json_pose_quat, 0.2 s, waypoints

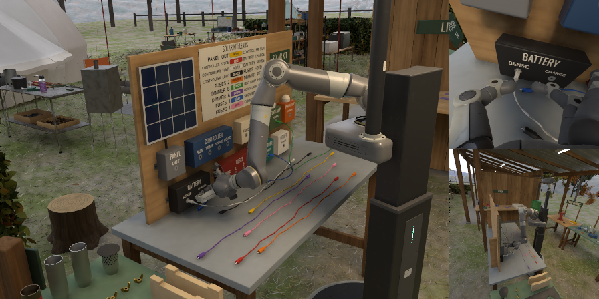R 464 548 94, 81 37 -45, 45 -89 9, 28, tips 0 -27 158, 30 124 158, 0 24 160, -30 124 157. Base. Camera -923 1365 851, 78 -53 -33, -57 -82 -4
{"arm": {"position": [0.464, 0.548, 0.094], "rotation": [0.086, -0.822, -0.221, -0.518], "gripper": 0.028, "thumb": [0.000, -0.027, 0.158], "index": [0.030, 0.124, 0.158], "middle": [0.000, 0.024, 0.160], "ring": [-0.030, 0.124, 0.157]}, "base": [0.000, 0.000, 0.000]}

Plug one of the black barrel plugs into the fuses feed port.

{"arm": {"position": [0.456, 0.535, 0.100], "rotation": [0.089, -0.827, -0.286, -0.476], "thumb": [0.000, -0.026, 0.158], "index": [0.030, 0.125, 0.157], "ring": [-0.030, 0.123, 0.157]}}
